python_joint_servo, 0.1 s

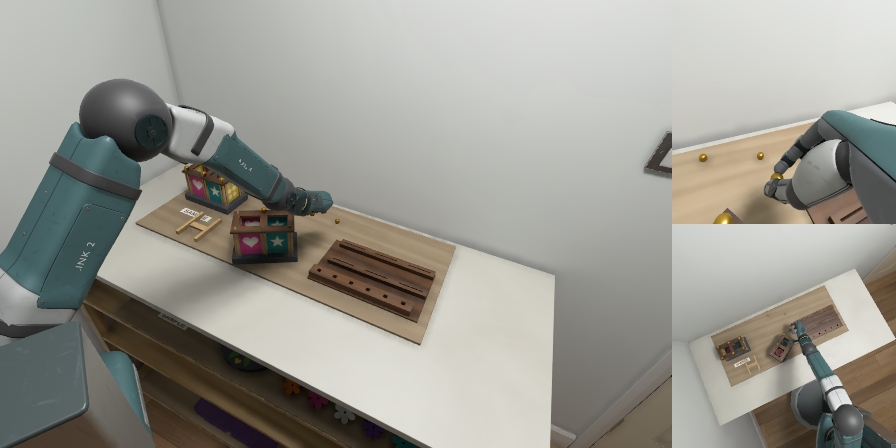R joints 65 37 102 -8 50, 369 -591 130, 56 -13 -82, -22 -97 0, 2, tips 15 36 125, 16 60 125, 6 45 63. Torso joints 604. Base. Camera -340 -194 724, 65 -44 -62, -53 -85 4
arm.servo_j([1.142, 0.652, 1.775, -0.145, 0.866])
arm.gripper.move(0.002)
arm.move_thumb(0.015, 0.036, 0.125)
arm.move_index(0.016, 0.060, 0.125)
arm.move_middle(0.006, 0.045, 0.063)
torso.move(0.604)
base.move(0.000, 0.000, 0.000)

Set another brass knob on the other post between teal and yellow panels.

arm.servo_j([1.130, 0.508, 1.948, -0.171, 0.863])
arm.gripper.move(0.000)
arm.move_thumb(0.016, 0.044, 0.122)
arm.move_index(0.017, 0.053, 0.123)
